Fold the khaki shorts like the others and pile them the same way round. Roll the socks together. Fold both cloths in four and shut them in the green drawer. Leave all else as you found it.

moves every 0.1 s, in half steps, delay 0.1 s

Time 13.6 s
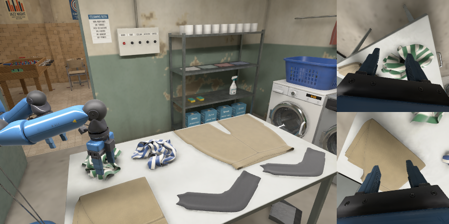C522 R436617401500600500531500595060e359569384 L363622454523597493531500595060e280600473

B500531488
B500526490
B500521493
B500515495
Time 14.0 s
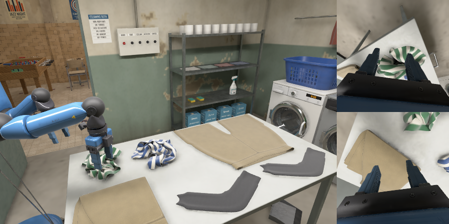C522 R433617408500600500534500594060e355569395 L361622463523597492534500594060e279600486

B500509496
B500504498
B501504497
B502509493
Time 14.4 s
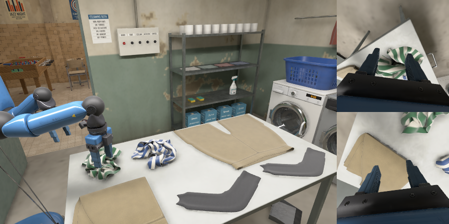C522 R432617410500600500535500594060e354569398 L361622466523597492535500594060e279600491

B503516487
B504523482
B506529477
B507535472
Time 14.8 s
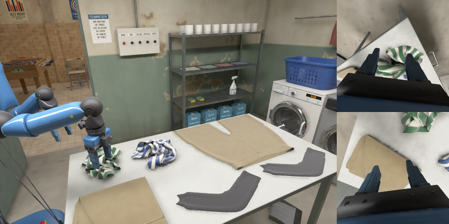C522 R431617409500600500539500592060e352569401 L363622468522597491539499592060e281600496

B508541467
B510546463
B511551459
B512555455
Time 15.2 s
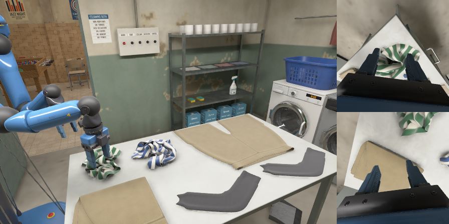C522 R428617411500600500549500587060e349569410 L366622477521597489549499587060e288600512

B513559452
B514563450
B515566448
B515567446
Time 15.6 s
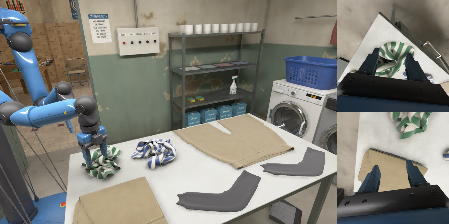C522 R424617413500600500561500579060e346569424 L373622487519597485562499579060e300600534

B516567445
B516568444
B516568444
B515568445
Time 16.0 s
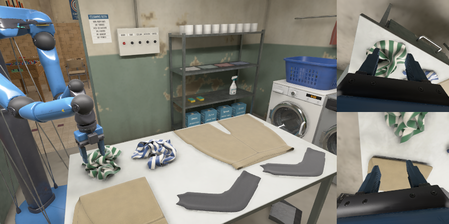C522 R420617416500600500574500567060e345569439 L383622498517597482574500567060e319600556

B515566447
B514564448
B514561450
B513558454
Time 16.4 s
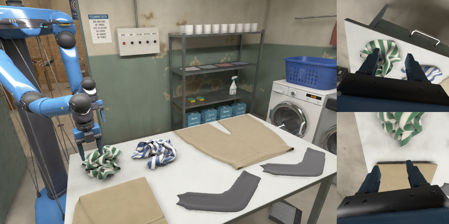C522 R416617420500600500584500554060e347569455 L394622507513597480584500554060e340600574

B512554457
B510549460
B509544464
B508539469
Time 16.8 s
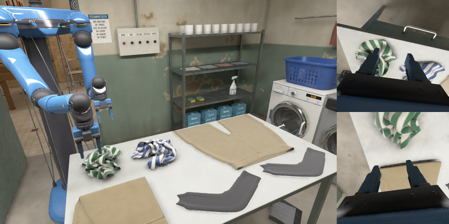C522 R415617422500600500591500542060e350569467 L403622512510597478591500542060e360600586

B507533473
B505527478
B504520484
B502513489
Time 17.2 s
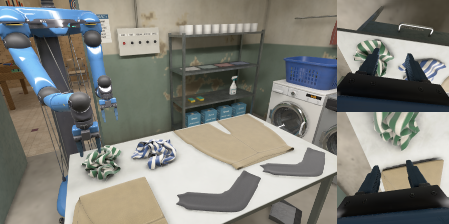C522 R414617424500600500594500535060e353569475 L409622514509597477594500535060e373600592

B501507494
B501504499
B504506501
B508513501
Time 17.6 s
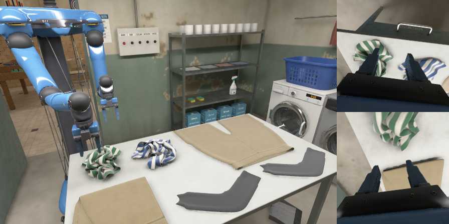C522 R414617425500600500594500534060e354569477 L410622515509597477594500534060e376600594

B512521501
B516528501
B519534501
B522539501
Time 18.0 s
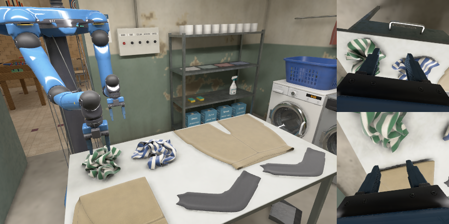C522 R425617429500600500594500534060e364569480 L422622519509597477594499534060e386600597

B525544501
B528548501
B529552502
B531555502
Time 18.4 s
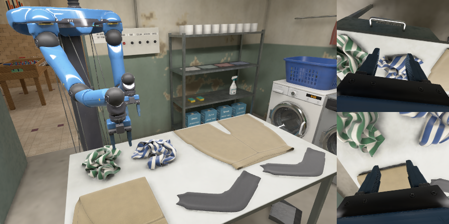C522 R447617437500600500594500534060e385569488 L444622527509597477594499534060e407600605

B533557502
B533558502
B533559502
B533558501
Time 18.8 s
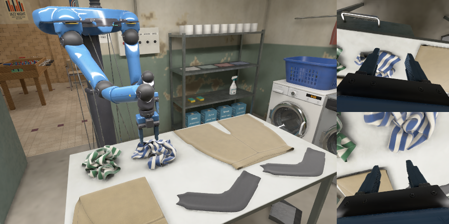C522 R477617449500600500594500535060e413569499 L472622539509597477594500535060e434600616

B533557501
B531555502
B530552502
B528549501
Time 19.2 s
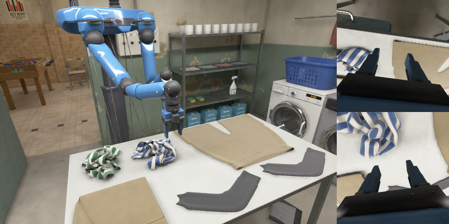C522 R504617460500600500593500536060e441569510 L500622550509597477594500535060e461600627

B525545501
B522540501
B520534501
B516528501
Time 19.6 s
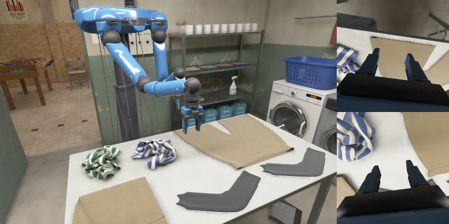C522 R526617469500600500593500536060e463569519 L521622558509597477593500536060e483600636

B512521501
B509515501
B505508500
hold
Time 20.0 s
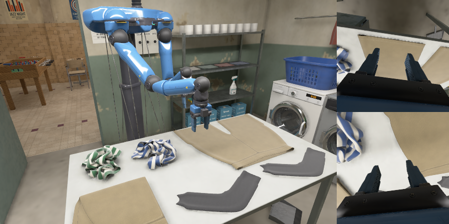C522 R536617472500600500593500536060e474569523 L530622562509597477593500536060e494600640

hold
hold
hold
hold
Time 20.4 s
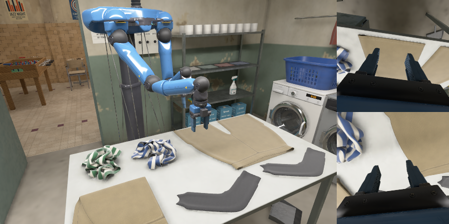C522 R534617472500600500593500536060e474569523 L529622562509597478593499536060e494600641

hold
hold
hold
hold
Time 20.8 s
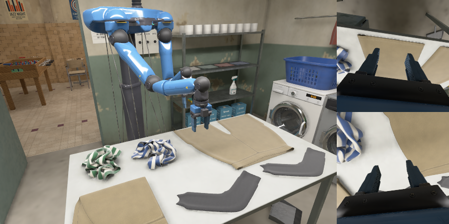C522 R535617472500600500593500536060e474569523 L530622562509597478593500536060e494600641

hold
B501501500
B503502500
B505505501
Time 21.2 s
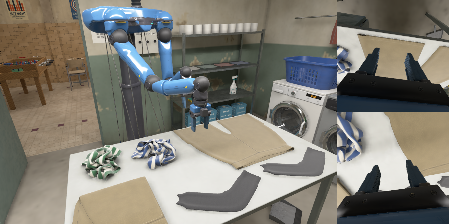C522 R535617472500600500593500536060e475569523 L530622562509597478593499536060e494600641

B508508501
B512511501
B515514501
B518516501
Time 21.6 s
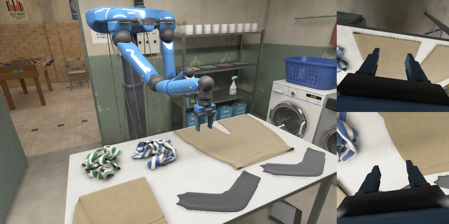C522 R541617473500600500593500536060e480569523 L536622563509597478593499536060e499600641

B521518501
B523521502
B525523502
B527524502
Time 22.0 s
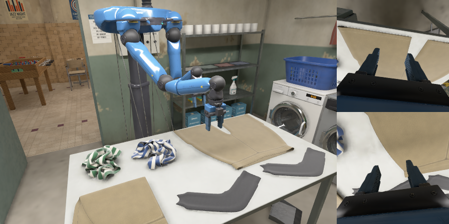C522 R555617474500600500593500537060e492569524 L549622564509597478593499537060e511600642

B529526502
B530528503
B532530503
B533531503
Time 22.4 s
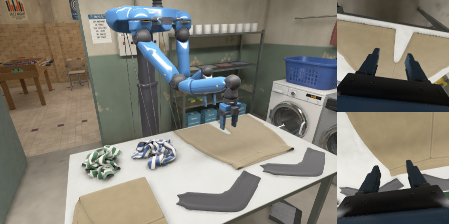C522 R574617476500600500593500537060e510569526 L568622566509597478593500537060e528600644

B534531502
B535531502
B535532503
B535532503
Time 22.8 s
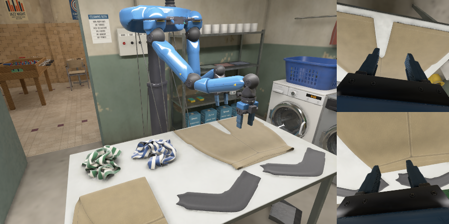C522 R596617479500600500592500538060e532569528 L589622569510597478593500538060e549600646

B535532503
B535532503
B534531503
B533530502
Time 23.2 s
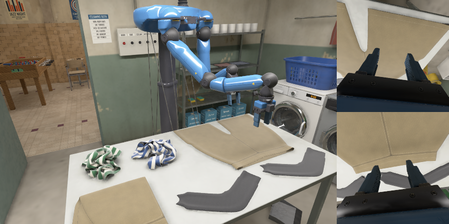C522 R619617482500600500592500539060e554569530 L611622571510597478592500539060e570600648

B531529502
B530527502
B528525503
B526524502
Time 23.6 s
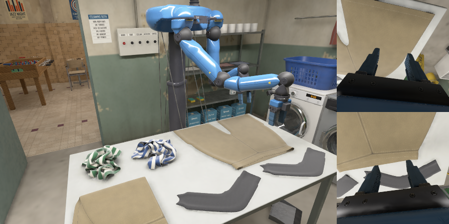C522 R639617484500600500592500540060e574569532 L630622574510597478592500539060e589600651

B524522502
B522520502
B519517502
B516515501
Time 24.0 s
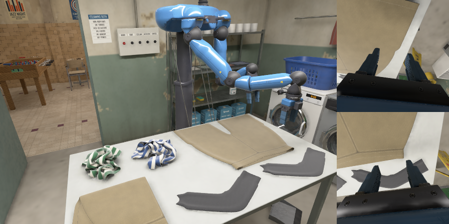C522 R654617486500600500592500540060e589569534 L644622576510597478592500540060e603600653

B513512501
B510509501
B507506500
B505504500
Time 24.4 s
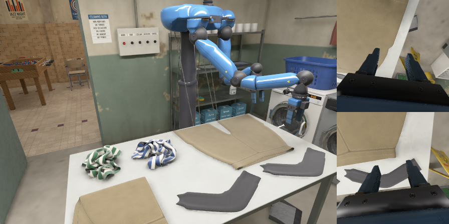C522 R661617488500600500591500541060e598569535 L652622577510597478592500540060e611600654

hold
hold
hold
hold
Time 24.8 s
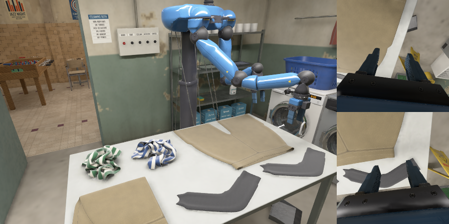C522 R662617487500600500591500541060e599569535 L653622577510597478592500540060e613600654

hold
hold
R500502500 L500502500
R500512500e500512500 L500512500e500514500
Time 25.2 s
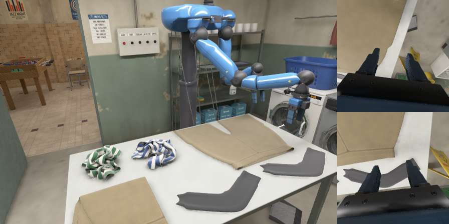C522 R662617488500600500591500541060e599569535 L653622577510597478592500540060e613600654

R500526500e500528500 L500528500e500530500
R500534500e500538500 L500534500e500538500
R500530500e500532500 L500528500e500532498
R500516500e500518500 L500516500e500518500
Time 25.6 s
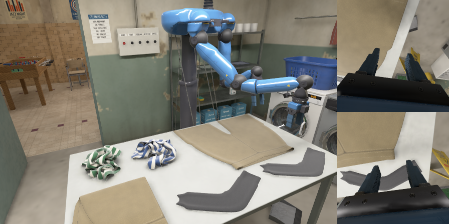C522 R662623488500600500591500541060e599574535 L653628577510597478592500540060e613605654

hold
hold
hold
hold
